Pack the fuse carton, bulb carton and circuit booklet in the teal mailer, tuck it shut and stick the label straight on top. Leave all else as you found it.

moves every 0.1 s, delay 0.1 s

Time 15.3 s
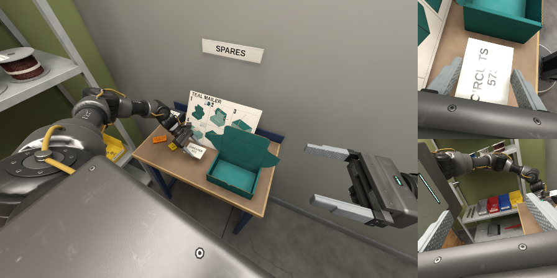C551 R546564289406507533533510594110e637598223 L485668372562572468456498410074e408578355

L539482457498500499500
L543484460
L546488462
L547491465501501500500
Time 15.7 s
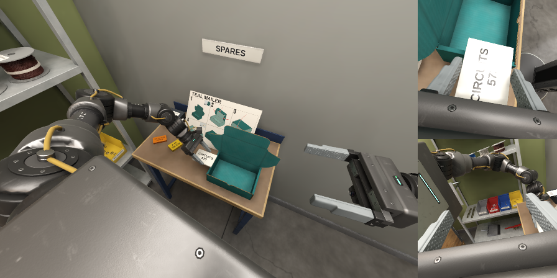C551 R546564289406507533533510594110e637598223 L501661356563571467456497410071e408579355

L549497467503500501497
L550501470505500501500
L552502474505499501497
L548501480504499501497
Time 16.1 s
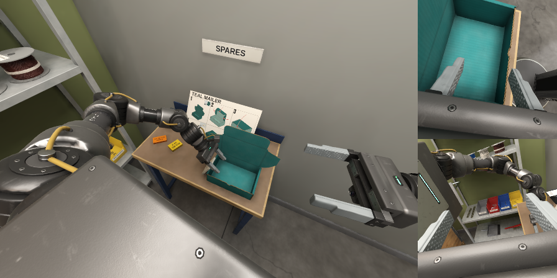C551 R546564289406507533534510594110e637598223 L520661344562573471456501410067e420585357

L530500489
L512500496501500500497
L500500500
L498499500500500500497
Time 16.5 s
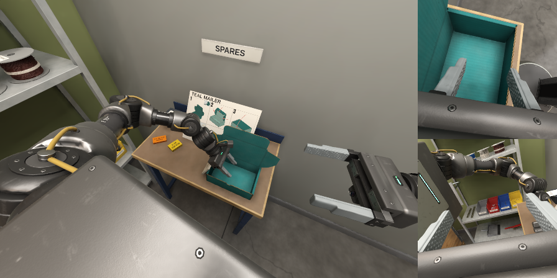C551 R546564289406507533534510594110e637598223 L527661342561574473457502410062e426587358

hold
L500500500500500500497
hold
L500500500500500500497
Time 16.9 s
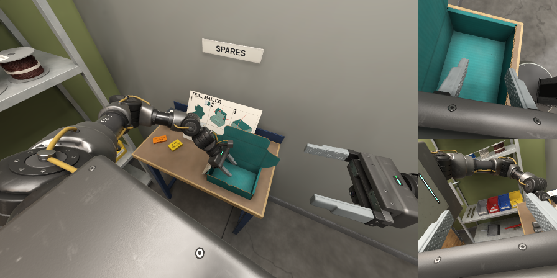C551 R546564289406507533534510594110e637598223 L527661342561574473457502410056e426587358

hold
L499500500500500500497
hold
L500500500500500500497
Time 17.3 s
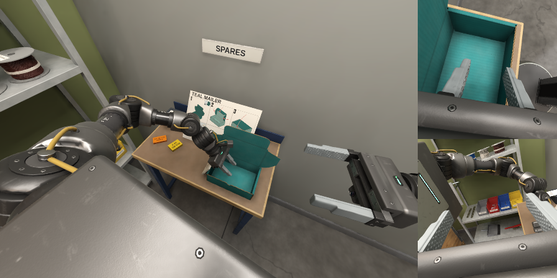C551 R546564289406507533534510594110e637598223 L527661342561574473457502410050e427587358

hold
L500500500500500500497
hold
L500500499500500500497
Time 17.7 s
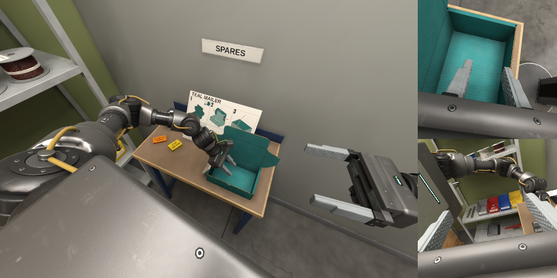C551 R546564289406507533534510594110e637598223 L527661342561574473457502410044e426587358

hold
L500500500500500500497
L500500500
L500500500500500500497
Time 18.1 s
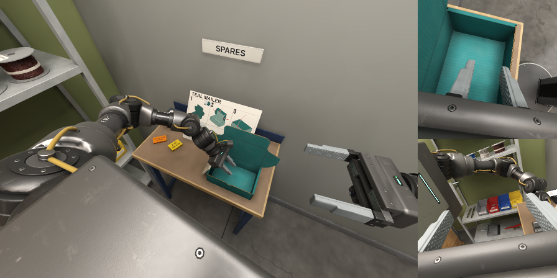C551 R546564289406507533534510594110e637598223 L527661342561574473457502410038e427587358

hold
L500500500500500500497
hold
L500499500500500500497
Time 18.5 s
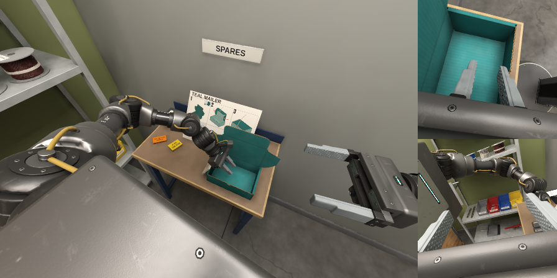C551 R546564289406507533534510594110e637598223 L527661342561574473457502410032e427587358

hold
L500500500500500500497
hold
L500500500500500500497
